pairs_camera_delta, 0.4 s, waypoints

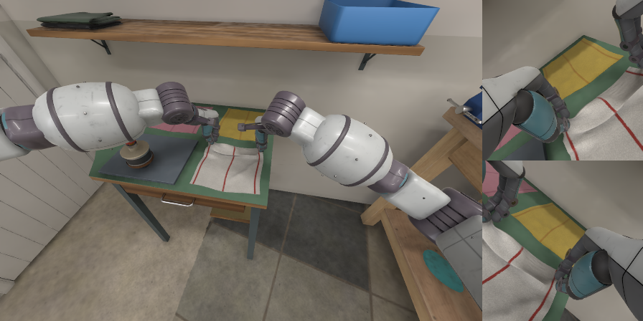R 76 -54 660, 0 65 76, -2 -76 65, 0, tips 21 51 153, 30 68 155, 6 65 154. L -115 -83 687, 2 65 76, -29 73 -61, 0, tips 23 -52 151, 30 -70 154, 6 -65 152. Base. Head 2 46. Camera 1239, 0 -70 -72

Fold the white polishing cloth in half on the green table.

R: position x=+0 y=-2 z=-6 rotation rx=+0.2 ry=+0.0 rz=-0.1 thumb thumb_x=+3 thumb_y=+19 thumb_z=-7 index index_x=-1 index_y=-13 index_z=-5 middle middle_x=+0 middle_y=-6 middle_z=-3 | L: position x=-1 y=-2 z=-7 rotation rx=+0.1 ry=+0.0 rz=+0.0 thumb thumb_x=+2 thumb_y=-21 thumb_z=-10 index index_x=-1 index_y=+17 index_z=-7 middle middle_x=+0 middle_y=+3 middle_z=-2 | base forward=+0 left=+0 turn_left=+0.0
